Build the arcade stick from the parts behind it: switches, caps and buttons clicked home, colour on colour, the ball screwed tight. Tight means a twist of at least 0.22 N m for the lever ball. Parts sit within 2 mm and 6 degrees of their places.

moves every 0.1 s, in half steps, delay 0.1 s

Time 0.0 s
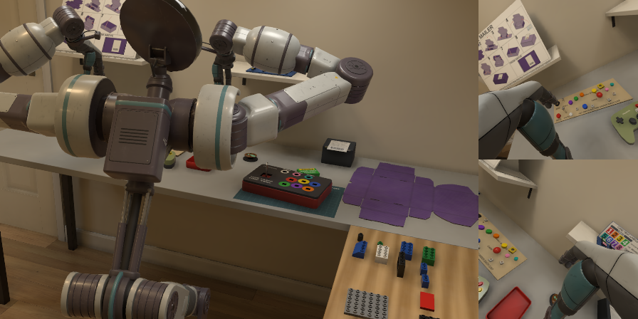C522 R490609704501600500512500599119t521486652i530630654m506630655e594580646 L370605705500600500488500401119t522514652i530370654m506370654e281611634

hold
B497500495
B491500483
B482501465
B473501448
B466502435
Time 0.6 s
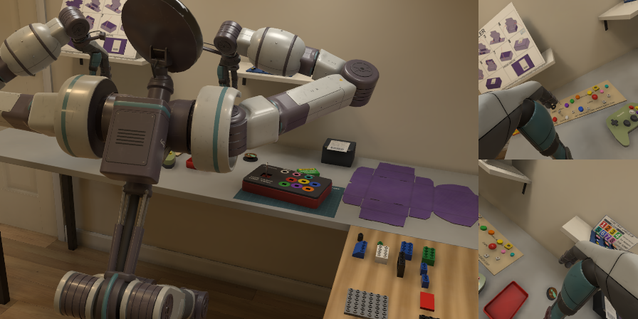C522 R498609697501600500518500598119t521486652i530630654m506630655e597580636 L378606706500600500482500402119t522514652i530370654m506370654e283611637

B463502428
B462503427
B465502432
B470502441
B477501455
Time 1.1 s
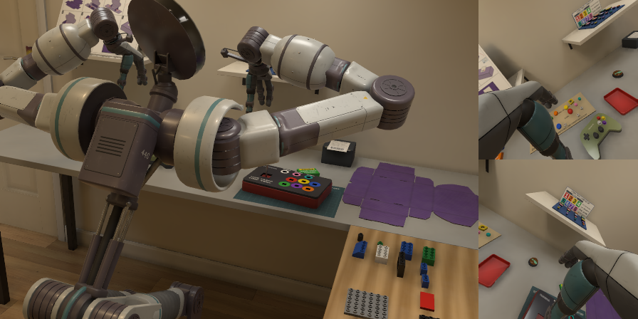C522 R524609661501600500541500591119t521486652i530630654m506630655e607580580 L410605698500600500459500409119t522514652i530370654m506370654e302611656

B486501472
hold
hold
hold
hold
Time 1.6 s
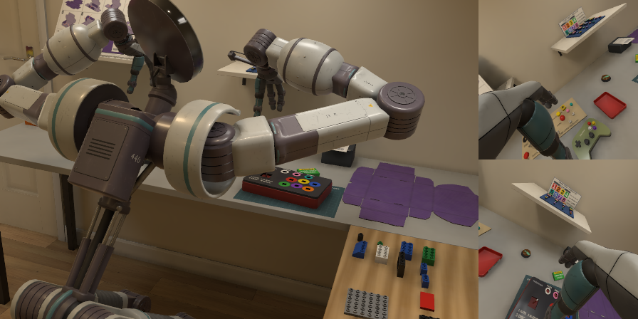C522 R530609651501600500547500588119t521486652i530630654m506630655e606580559 L419605696500600500453500412119t522514652i530370654m506370654e309611661

hold
hold
hold
hold
hold
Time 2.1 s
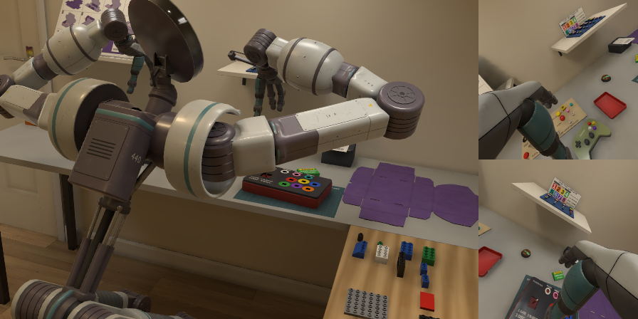C522 R530609651501600500547500588119t521486652i530630654m506630655e606580559 L419605696500600500453500412119t522514652i530370654m506370654e309611661

hold
hold
hold
R500502500e499498498 L500502500e496492493
Re501494497 Le490484488
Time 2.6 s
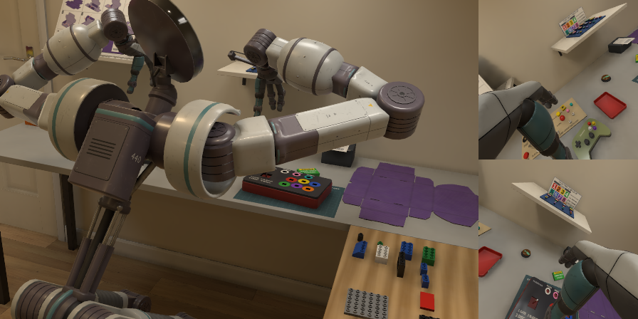C522 R530609651501600500547500588119t521486652i530630654m506630655e606580559 L419605696500600500453500412119t522514652i530370654m506370654e309611661

R500502500e501490496 Le486478483
Re501488496 L500502500e486474481
Re500484494 Le483466478
Re500484494 Le479458473
Re500482494 L500502500e478454471
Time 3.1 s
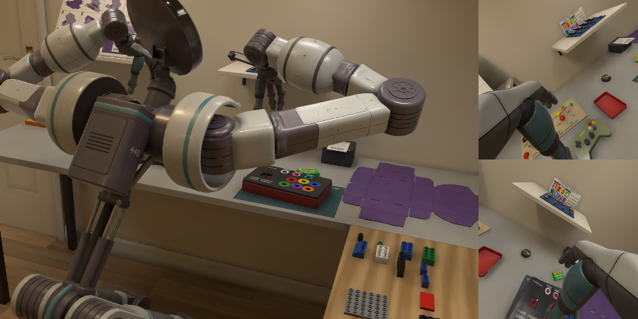C522 R530609651501600500547500588119t521486652i530630654m506630655e606578558 L419606696499600500453500412119t522514652i530370654m506370654e306606658

Re500478492 Le478446469
Re500480492 Le480448471
Re500480494 Le478446471
Re500478494 L501500502e481446472
Re500478494 Le481446474
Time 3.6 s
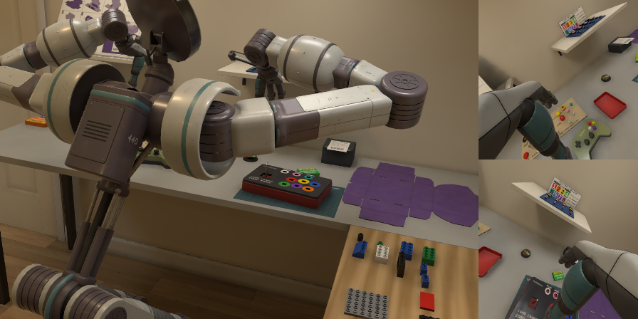C522 R530609651501600500547500588119t521486652i530630654m506630655e606573557 L419606696499600500453500412119t522514652i530370654m506370654e302594651

Re500478494 Le485450478
Re500480494 Le487452479
Re500480494 Le488454481
Re498480494 Le491454484
Re498478494 Le491454484
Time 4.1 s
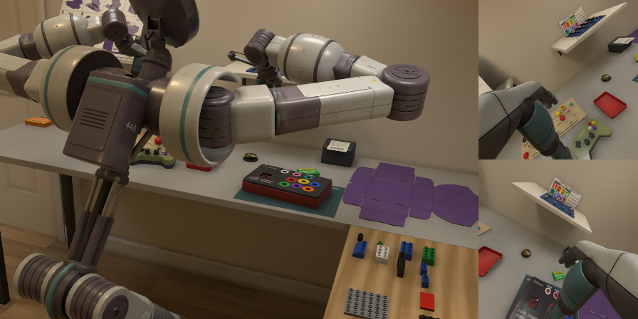C522 R530609651501600500547500588119t521486652i530630654m506630655e606567555 L419606696500600500453500412119t522514652i530370654m506370654e298582646

Re498478494 Le491454486
Re498476494 Le492456488
Re498476494 L500500500e495458489
R500498500e498474494 Le495460491
Re498474494 L501498502e495462491
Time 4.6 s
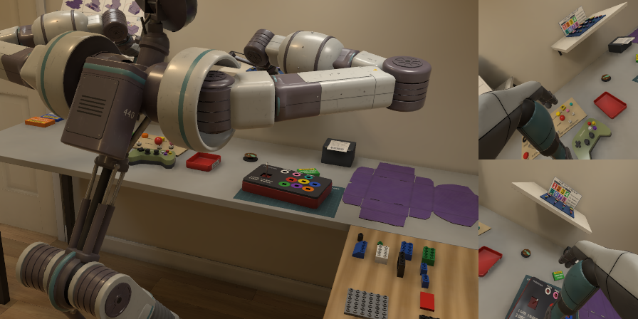C522 R530609651501600500547500588119t521486652i530630654m506630655e606561554 L419606696500600500453500412119t522514652i530370654m506370654e296571643

Re498480494 L500498500e496472495
Re499488496 Le499482496
R500500500
R500496500
hold
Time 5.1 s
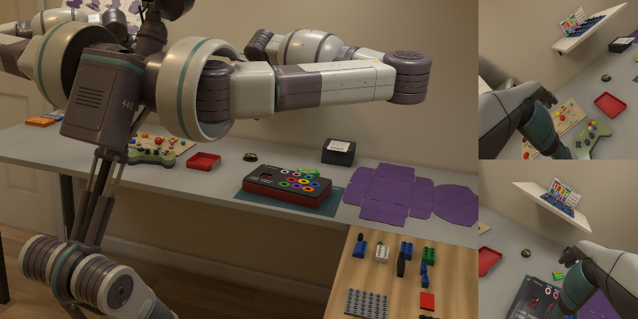C522 R530609651501600500547500588119t521486652i530630654m506630655e605557553 L419606695500600500453500412119t522514652i530370654m506370654e295565642

hold
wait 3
Li499500500m500510500
Li496500500m500536493
Li493500499m501563468
Li493500499m502558448
